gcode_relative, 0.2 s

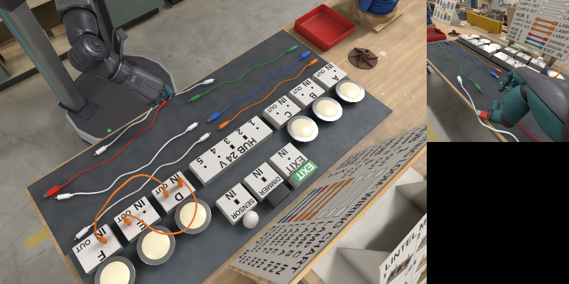R 547 -266 86, 2 45 -89, 100 -6 -1, 8, tips 18 29 104, 18 67 105, 6 36 87, -9 31 78, -18 33 70. Base. Camera 928 -684 769, -22 44 -87, 88 47 1

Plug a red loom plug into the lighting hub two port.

G91 G1 X-10.0 Y-2.4 Z-29.6 A3.0 B-0.8 C0.5 S7.6
